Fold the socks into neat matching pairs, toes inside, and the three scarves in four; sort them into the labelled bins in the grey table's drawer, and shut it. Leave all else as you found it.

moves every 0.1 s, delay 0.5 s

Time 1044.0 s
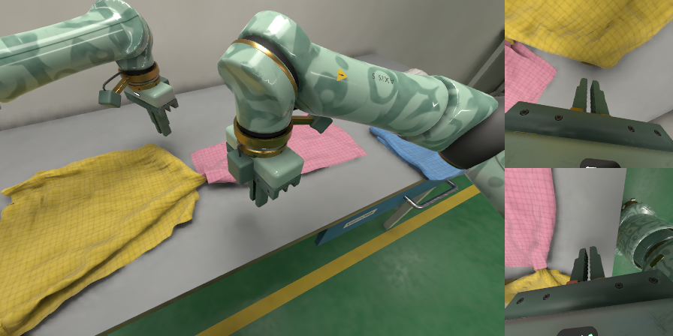C547 R496576297500600500559500419000e565540298 L442581350497600506417494556000e399531289 E500548

R476509499e477509498 L500507500
R478511499 L500506500
R479511499 L500506499
R481510499e485500497 L500505499
R483510499e487499497 L500505499
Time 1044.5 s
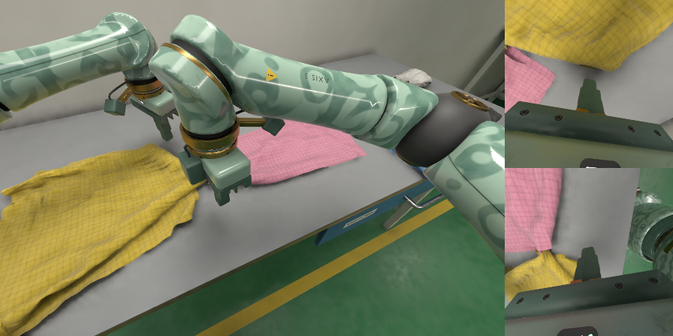C547 R480578297501600500557500418000e550541298 L442586350498600505419495558000e399534290 E500548

R485509500 L501505499
R487507499 L501504499
R492504499 L500502500
hold
hold
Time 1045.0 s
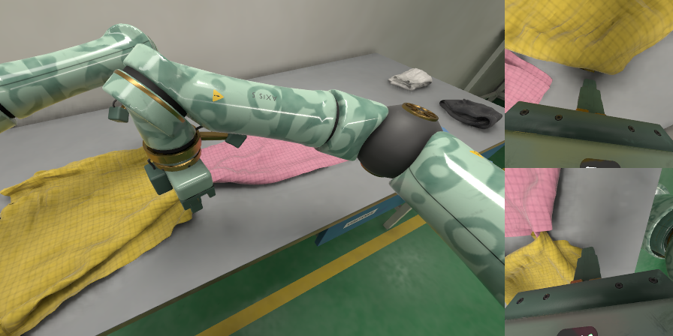C547 R469583297501600500557500418000e540542297 L442589350498600505419495558000e399536290 E500548

hold
R501501500 L499499498
R501502500 L498499497
R500502500 L498499496
R500503499 L498499496
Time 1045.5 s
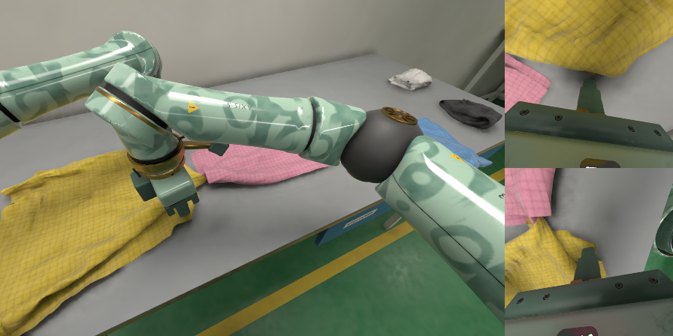C547 R464586297500600500557500418000e536543296 L442591350498600505419495558000e399537290 E500548

R500504499 L498499496
R501504500 L498499495
R501503500 L497499495
R500503500 L497499495
R500504500 L498499496
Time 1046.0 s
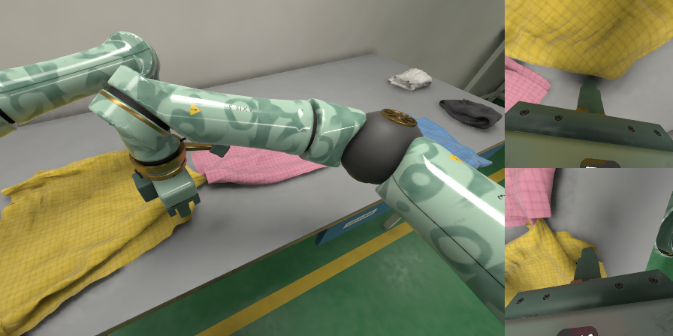C547 R464588297500600500557500418000e536544296 L441591348498600505419495558000e398537289 E500548

R500504499 L498499496
R501503499 L498499496
L498499497
R500501499 L499499498
hold
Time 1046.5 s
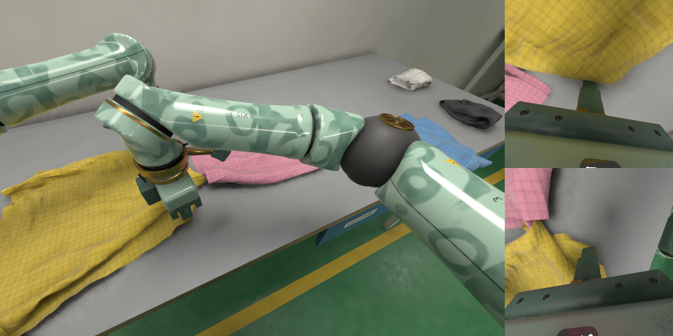C547 R464590297500600500557500418000e537546296 L440591346498600505419495558000e395537288 E500548

hold
R500499500
hold
R500500499 L500500499
R500501499 L500501499
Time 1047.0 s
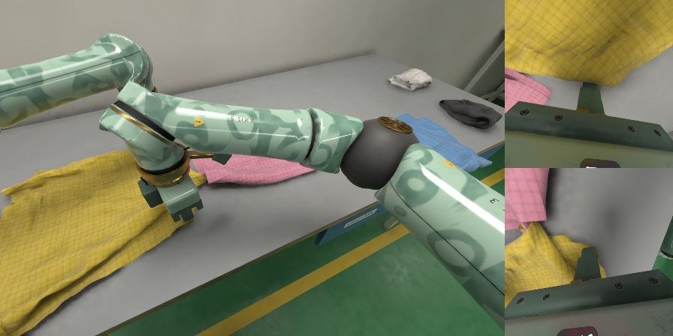C547 R464591297500600500557500418000e537547296 L439591345498600505419495558000e394537287 E500548

R500502499 L500502500
R501502500 L500502500
R501502500
R500502499 L500500499
L500501499
hold
L500501500
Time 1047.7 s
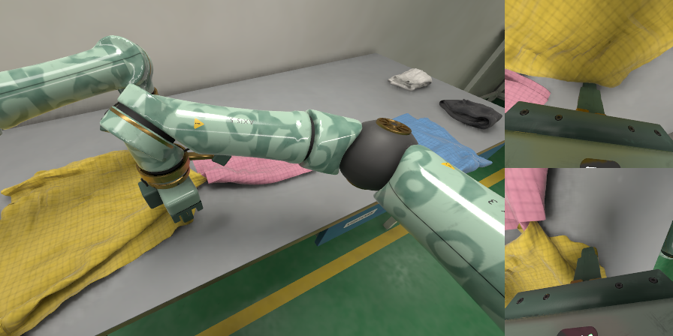C547 R465592297500600500557500418000e537547296 L439592345498600505419495558000e394537287 E500548

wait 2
R501502499 L500502501
R504502496 L501502504
R508502493 L502502508
R510502492 L503502511
R510502492499501500500 L503502512
R510502491 L503502512
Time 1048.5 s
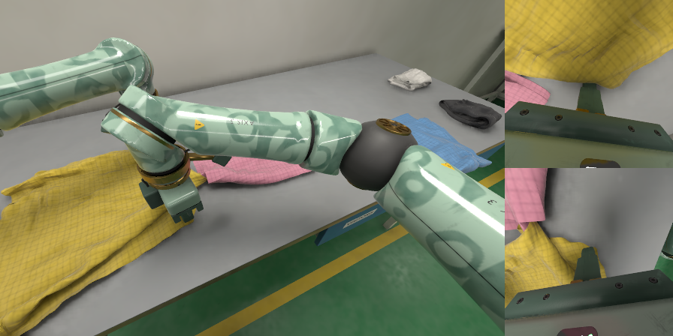C547 R464592297500600501557501418000e537547296 L439592345498600505419495558000e394537287 E500548

R510502491 L503501511
R510502492 L503501511
R510502491 L502501511
R510502491 L502501511
R510502491 L502501511
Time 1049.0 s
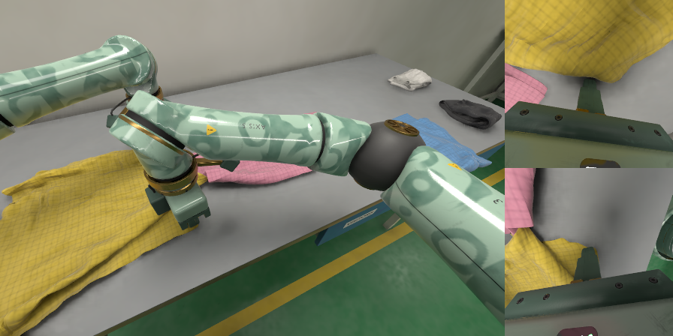C547 R468592294499600501556501417000e542549297 L440592350498600504419496558000e399538290 E500548

R510502491 L503501511
R511502491 L503501511
R511502491 L503501511
R510502491 L503501511
R510502491 L503501511
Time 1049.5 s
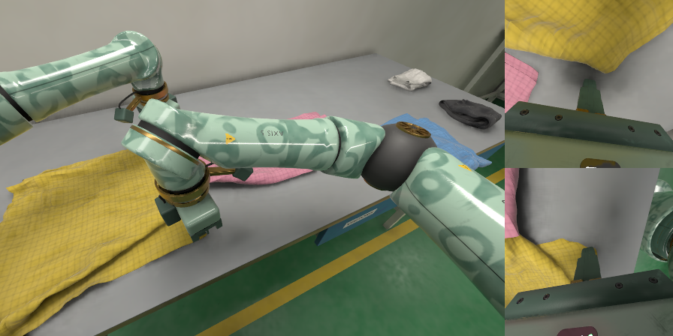C547 R473592289499600501556501417000e546550297 L441592355498600504419496558000e404538292 E500548

R510502491 L503501511
R510502491 L503501511
R510502491499500499500 L503501511
R510502491 L502501511
R510502492 L502501510
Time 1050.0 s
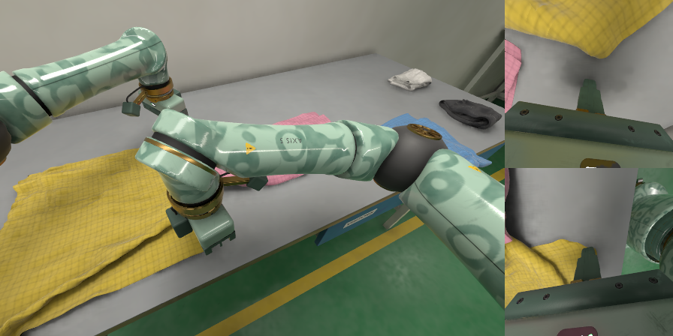C547 R479592285499600501556501417000e550551298 L442592361497600504419496558000e410539295 E500548

R507502495 L501501506
L501501503
hold
hold
hold
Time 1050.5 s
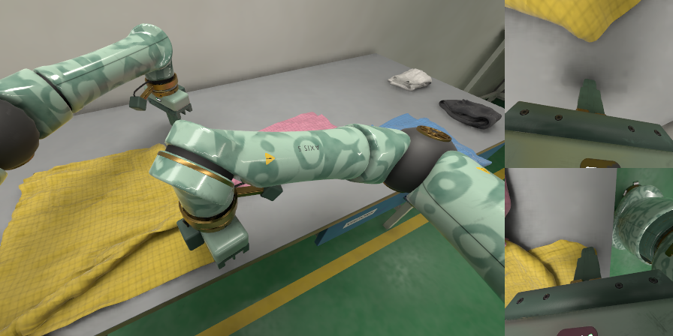C547 R483592281499600500556501417000e554552298 L443592366498600504419496558000e418539297 E500548

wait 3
L500494500500500500510
L500487501500500500515
L501482500
L501482499501499500506
L500486500501497500500
L499490500500494500500
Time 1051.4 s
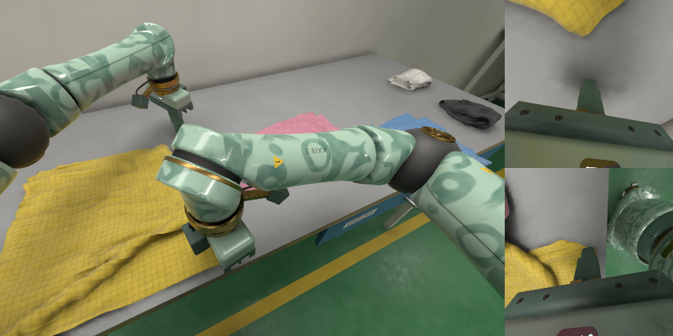C547 R485592280500600500556500417000e554552298 L444592367497600504419495558000e419538297 E500548

L500493499500490499500
L500494498500487499500
L500495498500485499500
L500495498501485499504
L499495497501484499500
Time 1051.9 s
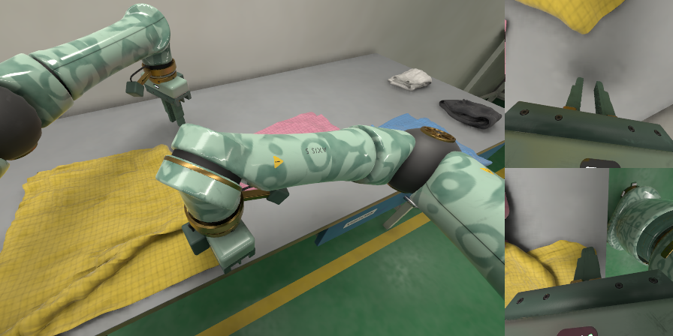C547 R485592280500600500556500417000e554552298 L444584367497600505417495556021e419534297 E500548

L499495497500483499500
L499496496500483499500
L498496495501483500504
L498496494501483499500
L498496494500482499500
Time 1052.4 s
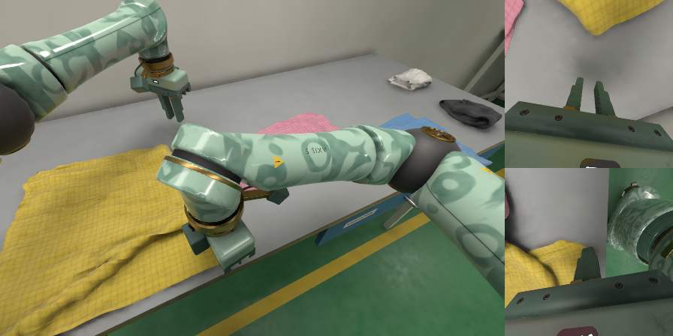C547 R485592280500600500556500417000e554552298 L444581366498600506405496532025e417532297 E500548

L498496494500482499500
L498496493501483499503
L497497492501483499500
L497497492500483499500
L498498491500483499500e491490495
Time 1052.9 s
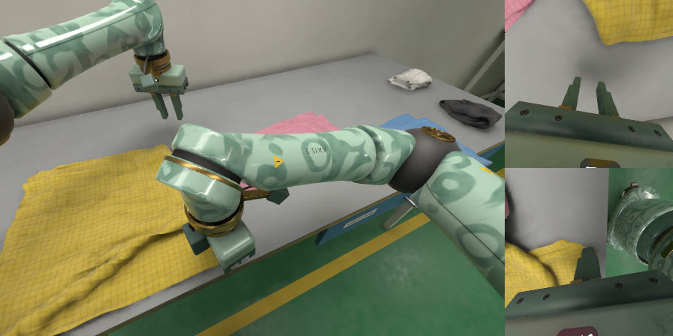C547 R485592280500600500556500417000e554552298 L443579364498600506400498499029e413530295 E500548

L498498491500483499503e491491495
L497498491500484499500
L497498491500485499500
L496498491501485499500
L497498491501485499500
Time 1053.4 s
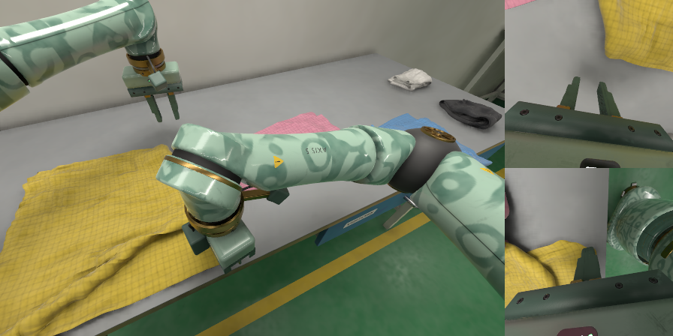C547 R485592280500600500556500417000e554552298 L441577360497600506406500466032e408526293 E500548

L497499491500486500500
L497499491500488500504
L497499491500489499500
L497499492500489499500
L498499493500490499500
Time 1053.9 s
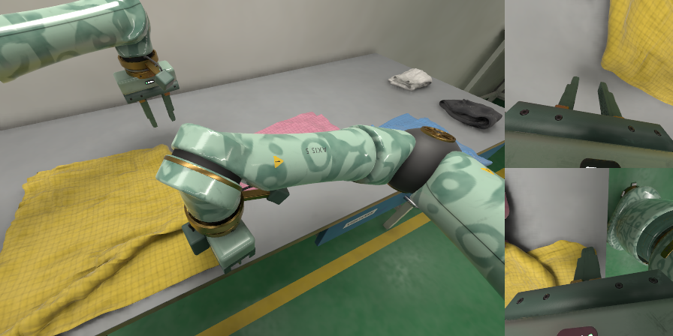C547 R485592280500600500556500417000e554552298 L439577355497600507421502439035e402524290 E500548

L498500493500492500500
L499500496500495500500
L500499499
hold
hold
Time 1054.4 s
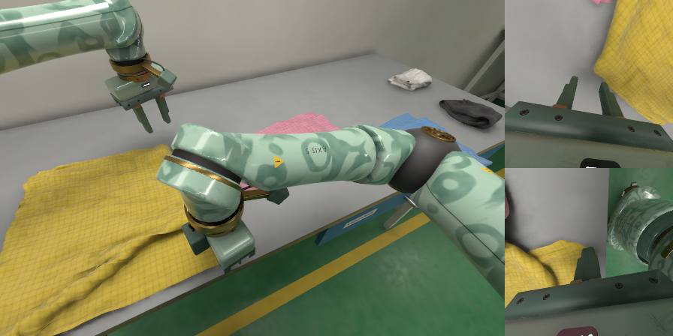C547 R485592280500600500556500417000e554552298 L438576351497600506437503422039e398521288 E500548

L503500498501503499500
L506502495501506497500
L507504494501508496500
L507506494502510496500
L507508494502511495500
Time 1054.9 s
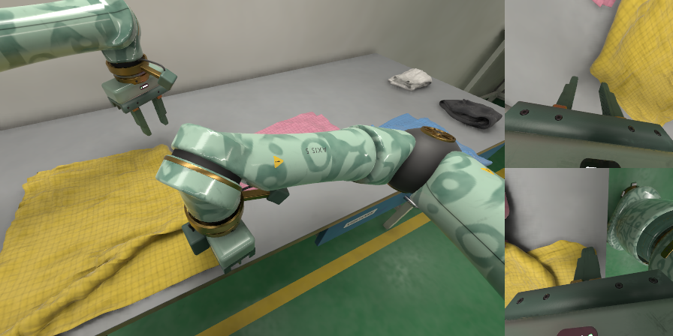C547 R485592280500600500556500417000e554552298 L437576349497600506442503418039e398521287 E500548

L506509494502511495500
L505510496502511495500
L504511497502510495500
L503512498501507496500
L501512499501503498500
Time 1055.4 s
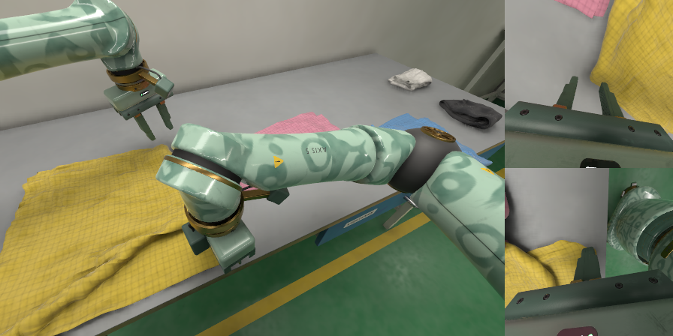C547 R485592280500600500556500417000e554552298 L441579347505599509430510429039e393525285 E500548

L501511500
L500510500
L500506500
hold
hold
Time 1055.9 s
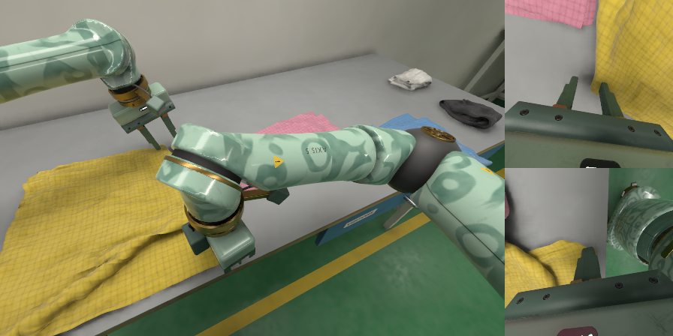C547 R485592280500600500556500417000e554552298 L443586346514598511421518441039e390531283 E500548

hold
hold
L500500499
hold
L500501500
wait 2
L501500499
hold
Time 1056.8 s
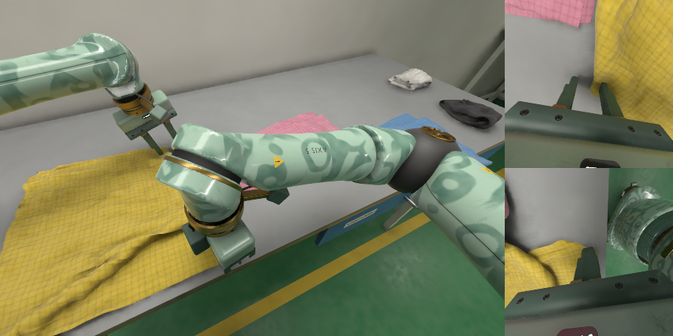C547 R485592280500600500556500417000e554552298 L443589345514598511421518441039e389532283 E500548

hold
L500500500
L499501499
L497500497
L494500495
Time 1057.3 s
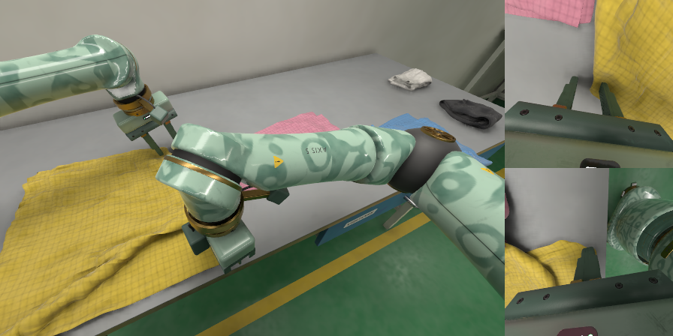C547 R485592280500600500556500417000e554552298 L443590345514598511421518441039e389533284 E500548

L493500495
L494500495
L494500495
L493500495
L494500495
L494500495
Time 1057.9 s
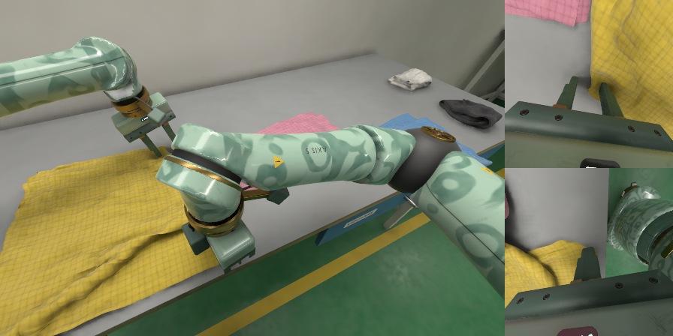C547 R485592280500600500556500417000e554552298 L441590344514598511422518441039e387533282 E500548

L493500495
L494500495
L494500495
L494500495
L494500494
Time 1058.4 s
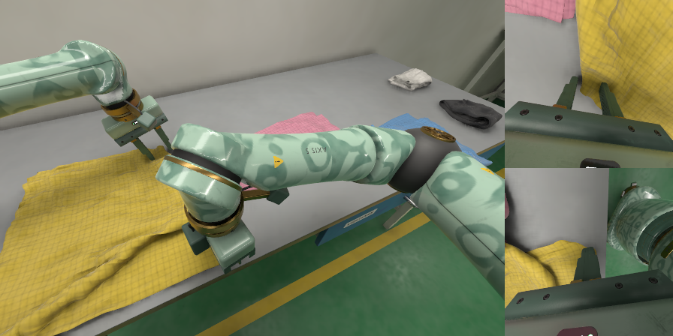C547 R485592280500600500556500417000e554552298 L437590342514598511421518441039e384533279 E500548

L494501495
hold
hold
hold
hold
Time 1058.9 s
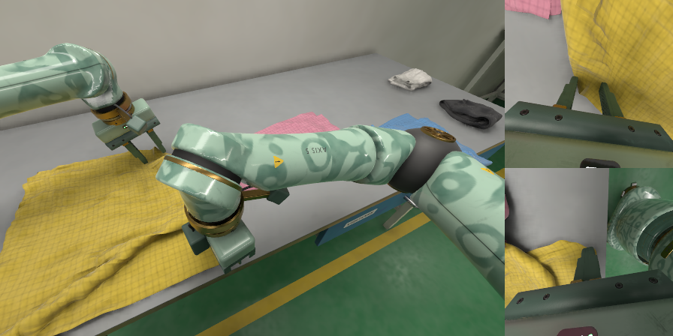C547 R485592280500600500556500417000e554552298 L434591339514598511421518441039e381533276 E500548

hold
L499500499
L497501496
L496501494
L495501493
L495501493
L495501493
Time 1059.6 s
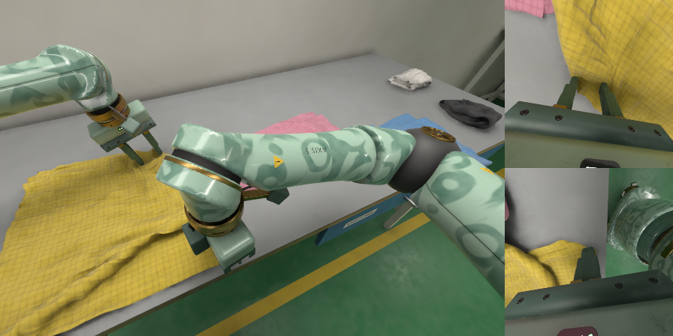C547 R484592280500600500556500417000e554552298 L432591338514598511422518441038e380533275 E500548

L495501493
L495500493
L495501492
L494501493
L495501493
